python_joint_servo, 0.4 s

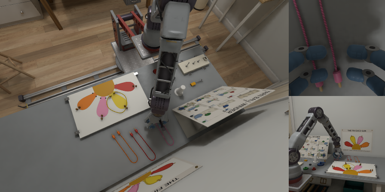R joints 27 36 107 13 24 59, 853 -250 24, 26 -3 -97, -13 -99 -1, 25, tips 18 -20 131, 18 21 130, -18 21 131, -18 -21 130. Torso joints 341. Base. Camera 891 -418 790, -27 22 -94, 42 90 9
arm.servo_j([0.465, 0.628, 1.863, 0.230, 0.412, 1.032])
arm.gripper.move(0.025)
arm.move_thumb(0.018, -0.020, 0.131)
arm.move_index(0.018, 0.021, 0.130)
arm.move_middle(-0.018, 0.021, 0.131)
arm.move_ring(-0.018, -0.021, 0.130)
torso.move(0.341)
base.move(0.000, 0.000, 0.000)

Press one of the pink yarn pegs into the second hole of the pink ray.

arm.servo_j([0.463, 0.639, 1.878, 0.248, 0.379, 1.006])
arm.gripper.move(0.022)
arm.move_thumb(0.018, -0.019, 0.131)
arm.move_index(0.018, 0.017, 0.130)
arm.move_middle(-0.018, 0.016, 0.130)
arm.move_ring(-0.018, -0.017, 0.130)
